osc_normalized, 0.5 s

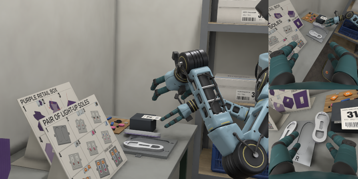R 517 -294 86, 78 33 -53, 21 -94 -27, 74, tips 19 -45 131, 19 45 131, -19 46 131, -19 -46 131. L 411 198 334, 44 -69 -57, -85 -53 0, 85, tips 19 51 131, 19 -51 131, -19 -51 131, -19 51 131. Base. Camera 167 1458 592, 27 -94 -19, -96 -28 3

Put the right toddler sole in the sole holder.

[0.067, -0.026, -0.080, 0.026, -0.103, -0.313, -0.33, 0.000, 0.000, 0.000, 0.000, 0.000, 0.000, 0.000, 0.000, 0.000, 0.000, 0.000, 0.000, 0.001, 0.004, -0.001, 0.000, 0.000, 0.000, -0.53, 0.000, 0.000, 0.000, 0.000, 0.000, 0.000, 0.000, 0.000, 0.000, 0.000, 0.000, 0.000, 0.000, 0.000, 0.000]
